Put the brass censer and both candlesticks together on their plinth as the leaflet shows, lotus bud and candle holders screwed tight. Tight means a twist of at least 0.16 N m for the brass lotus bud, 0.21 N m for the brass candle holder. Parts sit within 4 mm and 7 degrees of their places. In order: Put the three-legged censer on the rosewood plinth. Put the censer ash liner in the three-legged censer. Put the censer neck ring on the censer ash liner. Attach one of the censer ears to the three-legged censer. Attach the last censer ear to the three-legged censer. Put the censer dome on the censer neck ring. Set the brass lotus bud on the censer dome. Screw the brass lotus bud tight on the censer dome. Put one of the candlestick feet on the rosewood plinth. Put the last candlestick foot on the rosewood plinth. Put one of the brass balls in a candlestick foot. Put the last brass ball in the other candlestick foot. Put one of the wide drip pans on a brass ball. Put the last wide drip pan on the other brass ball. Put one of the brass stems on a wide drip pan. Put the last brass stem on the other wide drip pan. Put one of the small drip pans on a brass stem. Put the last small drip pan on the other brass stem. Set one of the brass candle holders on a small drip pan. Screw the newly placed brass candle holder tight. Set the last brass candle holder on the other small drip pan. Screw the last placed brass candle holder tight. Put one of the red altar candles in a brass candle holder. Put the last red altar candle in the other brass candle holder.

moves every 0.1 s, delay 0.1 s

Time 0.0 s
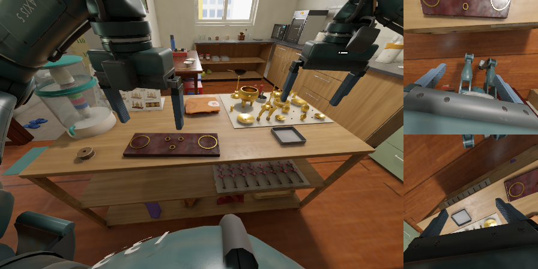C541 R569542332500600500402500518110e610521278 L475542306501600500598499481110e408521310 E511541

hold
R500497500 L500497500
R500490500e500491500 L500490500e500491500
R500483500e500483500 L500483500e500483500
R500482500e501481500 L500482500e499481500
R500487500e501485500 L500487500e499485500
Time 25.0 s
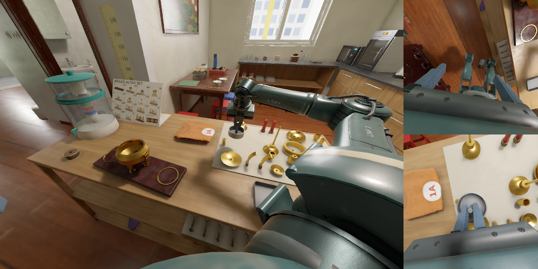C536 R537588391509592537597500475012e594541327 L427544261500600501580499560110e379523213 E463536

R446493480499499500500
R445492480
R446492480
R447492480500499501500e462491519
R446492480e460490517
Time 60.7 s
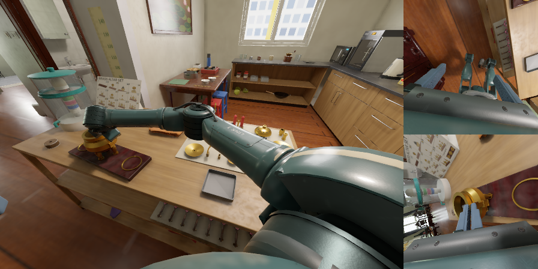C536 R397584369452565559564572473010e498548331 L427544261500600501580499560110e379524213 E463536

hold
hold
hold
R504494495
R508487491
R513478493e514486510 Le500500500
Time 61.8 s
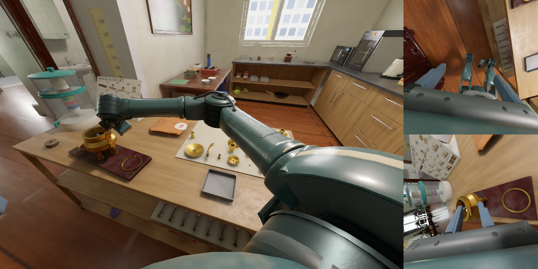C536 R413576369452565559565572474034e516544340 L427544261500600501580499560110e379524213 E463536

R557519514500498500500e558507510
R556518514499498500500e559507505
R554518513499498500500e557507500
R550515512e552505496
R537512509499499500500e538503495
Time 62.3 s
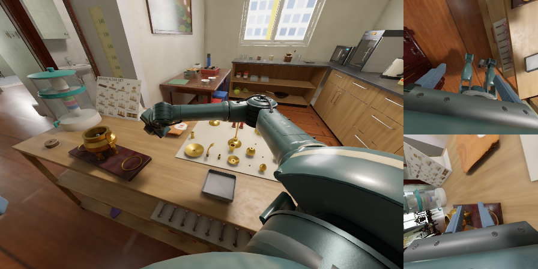C536 R444586377449564557565572476034e548548345 L427544261500600501580499560110e379524213 E463536

R522507506e523501496
R511504503e510500498
Re504500499
hold
hold
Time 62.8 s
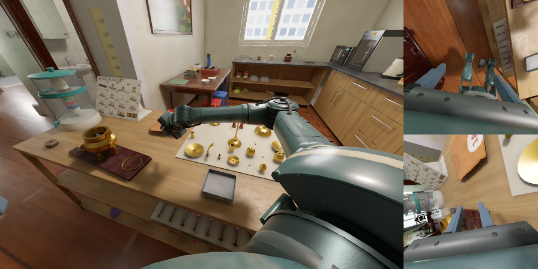C536 R456590380448565556565572477034e560550343 L427545261500600501580499560110e379524213 E463536

B499501500
B491504500
B477509499
B464513499
R501497497501500500500 B457516499
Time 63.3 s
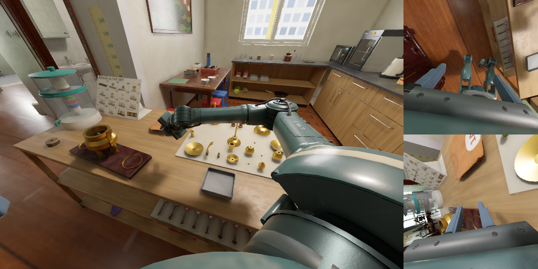C536 R456591380448565555565572476034e560550342 L427545261500600500580499560110e379524212 E463536

B459515499
R500501501 B468512499
B483506500
hold
hold
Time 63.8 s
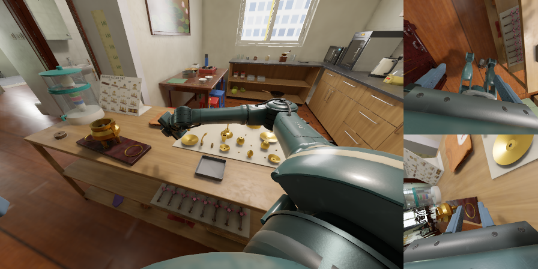C536 R456590380448564556565572477034e559550344 L427545261500600501580499560110e378524214 E463536

hold
hold
hold
hold
R508502502
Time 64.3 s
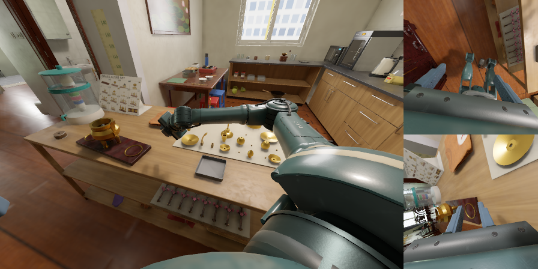C536 R456590380448565556565572477034e559550343 L427545261500600501580499560110e379524213 E463536

R518503504
R533505508500499500500
R546508511499498501500
R553510512499498501500
R555510513
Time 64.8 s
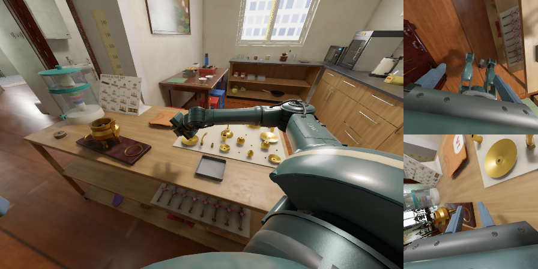C536 R470592383447565555565572477034e573550339 L427545261500600501580499560110e379524213 E463536

R556509513500498500500
R556510513
R554510514499498501500
R549509512
R537506509500499500500
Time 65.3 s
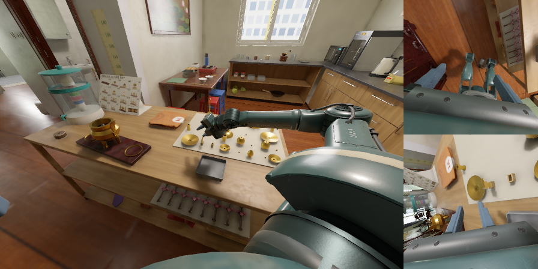C536 R500598391445565553565573479034e595547325 L427545261500600501580499560110e379524213 E463536

R524504506
R510502503
R503501501500500500500
hold
hold
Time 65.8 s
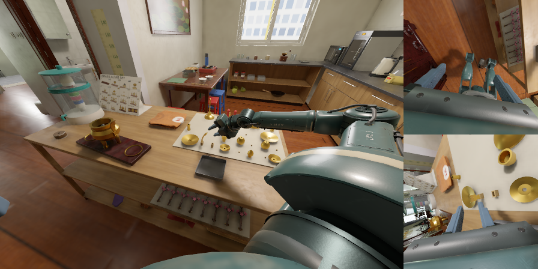C536 R512600394444565552566573480034e600545320 L427545261500600501580499560110e379524213 E463536

R496504503
R492508506
R489512510
R487515512
R488515512e485504514
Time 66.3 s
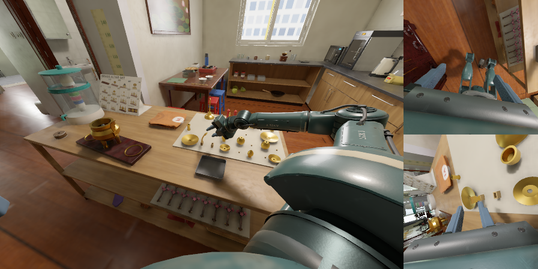C536 R509603397444565552565573480034e597547324 L427545261500600501580499560110e379524213 E463536

R490512510
R492508508
R494507505
R497503503
hold
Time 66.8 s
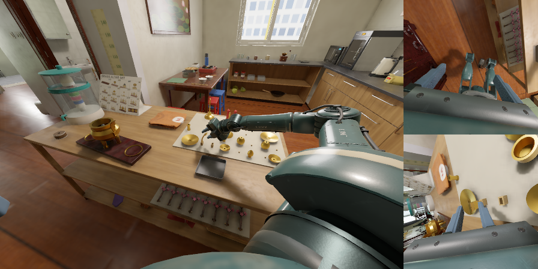C536 R503610402444565552565573480034e590549329 L427545261500600501580499560110e379524213 E463536

R500500500
R500500500500500500466
hold
hold
hold
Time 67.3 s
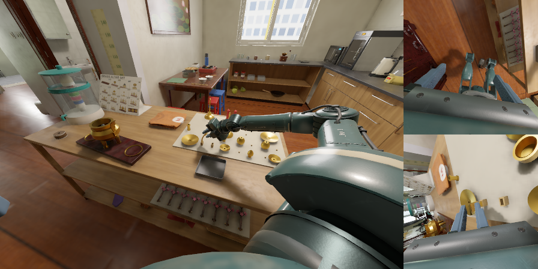C536 R503610402444565552565573480015e590549329 L427545261500600501580499560110e379524213 E463536

hold
hold
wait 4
R502501500
hold
hold
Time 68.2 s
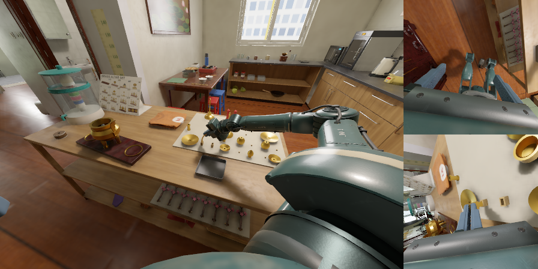C536 R503610402443564552565573480004e590549329 L427545261500600501580499560110e379524213 E463536

R502494500
R502486500
R501478500
R502476498500499500500
R508474492500496500500
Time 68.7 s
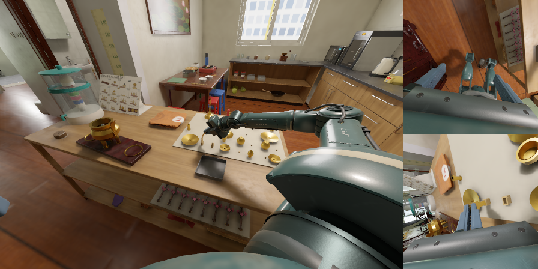C536 R503605402444564552565573480004e591548328 L427545261500600501580499560110e379524213 E463536

R512472486500492500500
R515479480500486500500
R516485478500480500500
R519489475500476500500
R523489470500474500500
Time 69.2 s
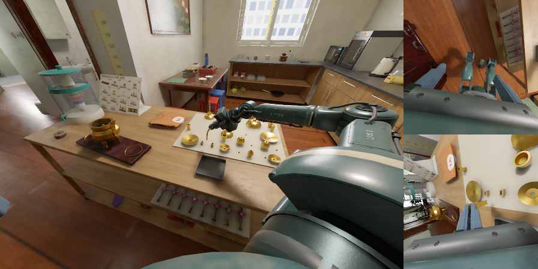C536 R510593393435565539569572494004e600544320 L427545261500600501580499560110e379524213 E463536

R526489466500473500500
R528489465500473501500
R528489465500473501500
R529489465500472500500
R530489465500472500500e506502492
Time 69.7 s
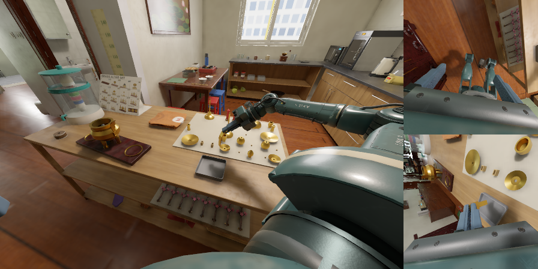C536 R525587375424565503563572528004e608542311 L427545261500600501580499560110e379524213 E463536

R531490465499473500500e506503494
R532491465499472499500e503502495
R533490466500472499500
R534490468500473500500
R536490471499473500500
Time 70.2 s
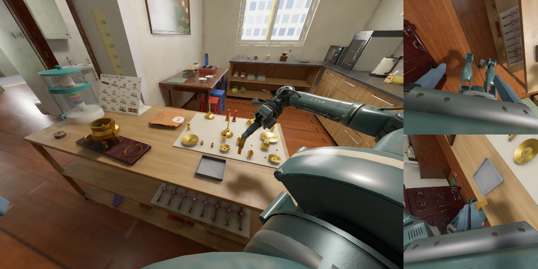C536 R545581354435566462537572559004e611542306 L427545261500600501580499560110e379524213 E463536

R537490473499473499500
R539490475500472499500
R533492481500478500500e500494499
R521495490499487499500e499485500 Le500498499
R513497495499492499500e497479502
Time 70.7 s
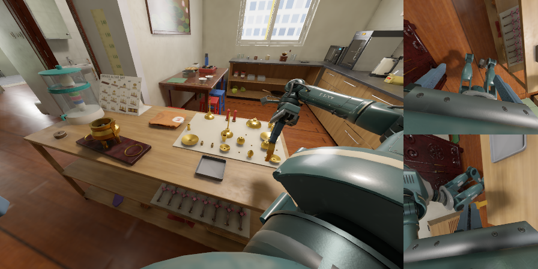C536 R563576343457566438509571569004e611541305 L427545261500600501580499560110e379524213 E463536

R510498496500493499500e497479501
R510497496500493500500e497480500
R510497495500493500500e496480501
R510497495500494500500e496480500
R510497496500494500500e495481500
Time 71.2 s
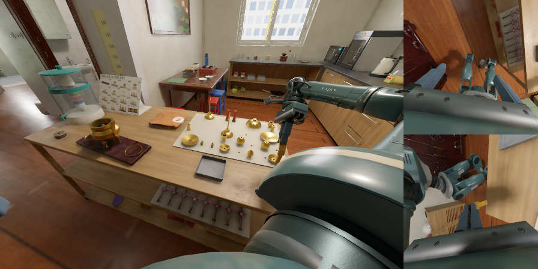C536 R569575340467565432499572570004e610529306 L427545261500600501580499560110e379524213 E463536

R516496495500490500500e492476501
R525493492500484500500e487466502
R532491490500480500500e483462502
R538490490500477500500e482465501
R543488491500475500500e482468499
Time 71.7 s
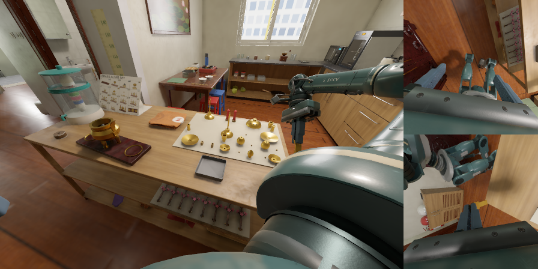C536 R580572336484565426482572567004e604513306 L427545261500600501580499560110e379524213 E463536

R546487491500473500500e481468497
R546488491500473500500e480468495
R546488492500473500500e479469493
R546488493500473500500e487476487
R545488493500473500500e497484480
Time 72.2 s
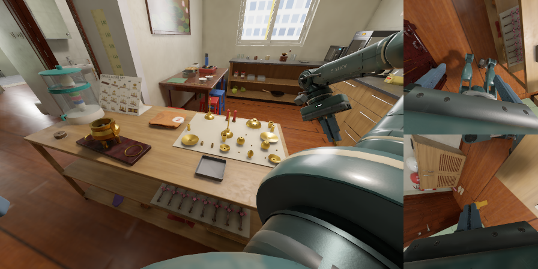C536 R605566332520566427452571551004e593496304 L427545261500600501580499560110e379524213 E463536

R542489493500475500500
R533491495500481500500e507495478
R521495497501487500500e507498484
R510498499500493500500e503499492
R503499500
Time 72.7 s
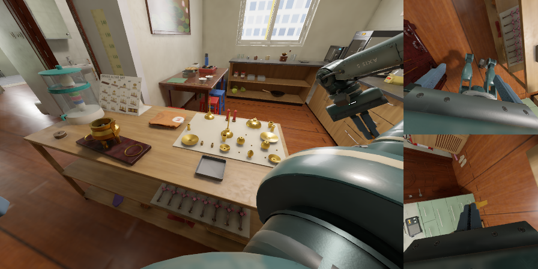C536 R625560329547566442435571528004e594490294 L427545261500600501580499560110e379524213 E463536

hold
hold
B501500500
B503502500
B506504500
B508506500
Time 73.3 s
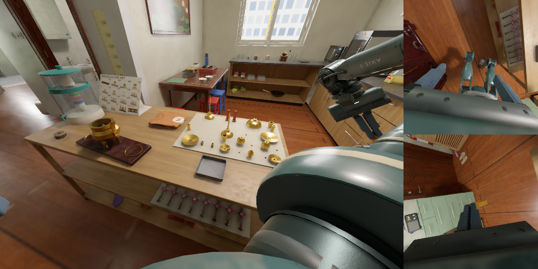C536 R625560329548566443435571527004e594490293 L427545261500600501580499560110e378524213 E463536

B511508500
B514510500
B517512500
B520514500
B523516500
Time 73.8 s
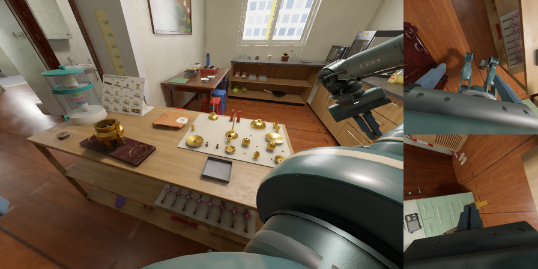C536 R625560329548566443435571527004e594490293 L427545261500600501580499560110e379524213 E463536

B526518500
B528520500
B530522500
B533523500
B536525500
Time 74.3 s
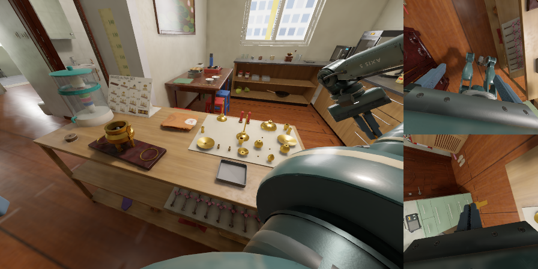C536 R625560329548566443435571527004e592490294 L427545261500600501580499560110e376524214 E463536

B538527500
B540528500
B541529500
B543531500
B545532501
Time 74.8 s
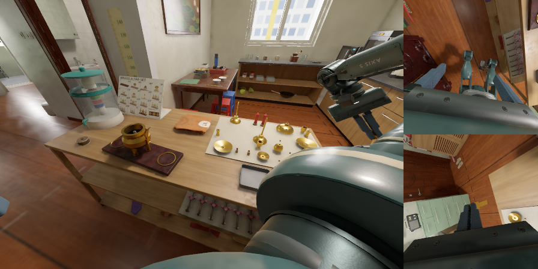C536 R625560329548566443435571527004e594490293 L427545261500600501580499560110e379524213 E463536

B547533501
B549534500
B550536500
B551536500
B552537500
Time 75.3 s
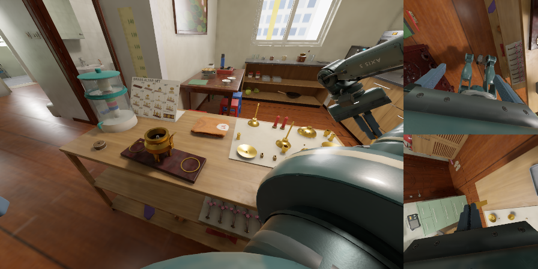C536 R625560329548566443435571527004e594490293 L427545261500600501580499560110e379524213 E463536

B553538500
B554538500
B555538500
B555539500
B555539500
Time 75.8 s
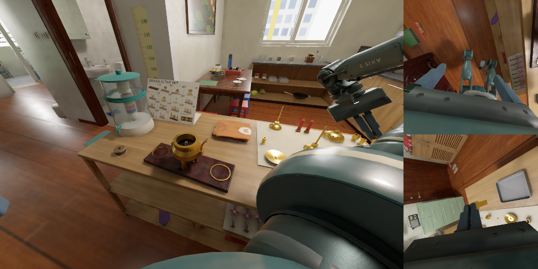C536 R625560329548566443435571527004e594490293 L427545261500600501580499560110e379524213 E463536

B556540500
B556540500
B555539500
B555539500
B555539500
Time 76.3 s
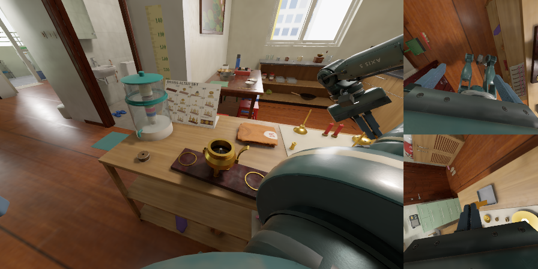C536 R626560329548566443435571527004e595490293 L427545261500600501580499560110e379524213 E463536

B555539501
B553538501
B553537500
B552537500
B551536500
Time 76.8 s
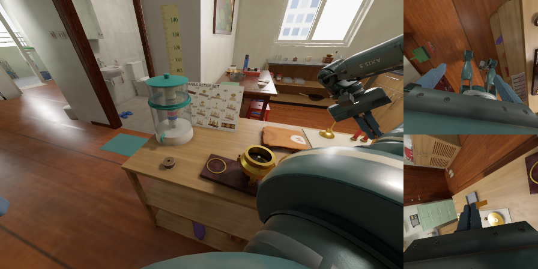C536 R625560329548566443435571527004e591490294 L427545261500600501580499560110e375524214 E463536

B549535500
B548534500
B546533500
B545531500
B543530500
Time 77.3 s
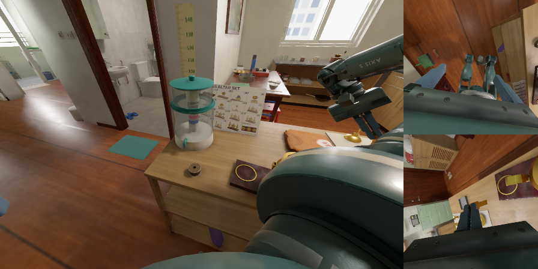C536 R625560329548566443435571527004e594490293 L427545261500600501580499560110e379524213 E463536

B541529500
B538527500
B536525500
B534524500
B531523500
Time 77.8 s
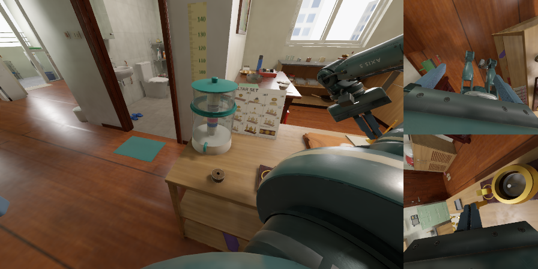C536 R625560329548566443435571527004e594490293 L427545261500600501580499560110e379524213 E463536

B529521500
B527519500
B524517500
B521514500
B518512500
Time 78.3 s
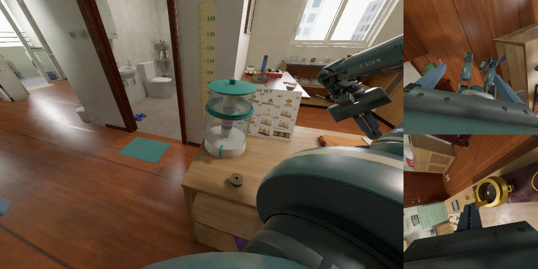C536 R626560329548566443435571527004e595490293 L427545261500600501580499560110e379524213 E463536

B515511500
B512509500
B510507500
B507505500
B504503500
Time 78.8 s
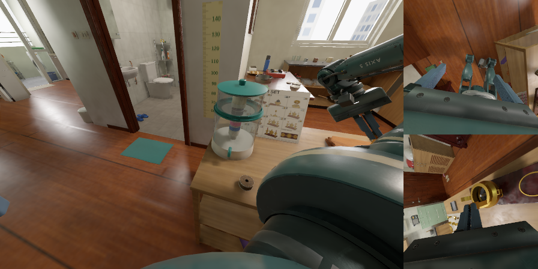C536 R626560329548566443435571527004e594490293 L427545261500600501580499560110e379524213 E463536

hold
hold
hold
hold
hold
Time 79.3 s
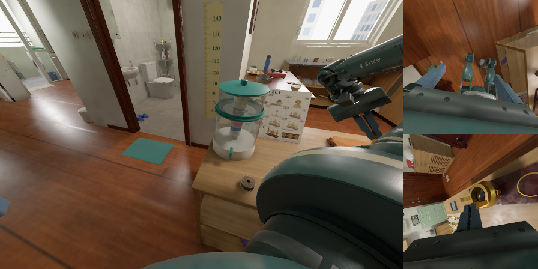C536 R625560329548566443435571527004e594490293 L427545261500600501580499560110e379524213 E463536

R500507500
R501516501
R503527502
R503534503
R502529502
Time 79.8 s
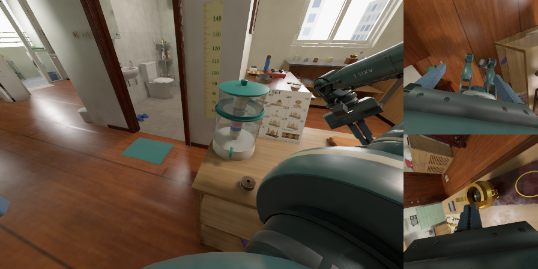C536 R626569330548566442435571527004e596493296 L427545261500600501580499560110e379524213 E463536

R502519501501500500500
R501509500
hold
hold
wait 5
R498501495
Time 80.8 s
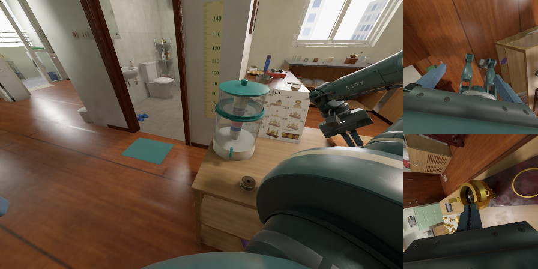C536 R627576330548567443435571527004e598497299 L427545261500600501580499560110e379524213 E463536

R496502490499501500500
R494503487499502500500
R494505485
R496507489500501500500
R498506495
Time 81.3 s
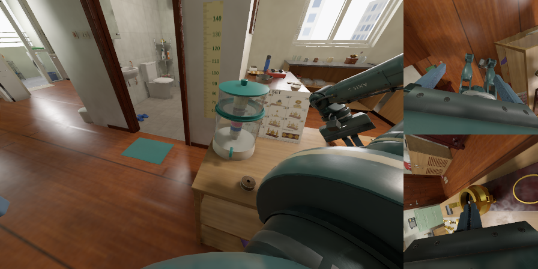C536 R625578324547566442435571528004e598496297 L427545261500600501580499560110e379524213 E463536

R499504499
hold
hold
hold
R501502501
R501505501
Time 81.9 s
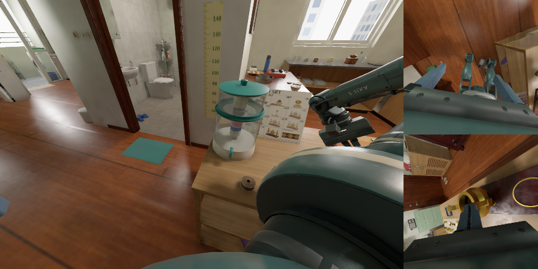C536 R624580323547566441435571528004e598496297 L427545261500600501580499560110e379524213 E463536

R500507500
R500507500
R500510500
R501514500
R501517500
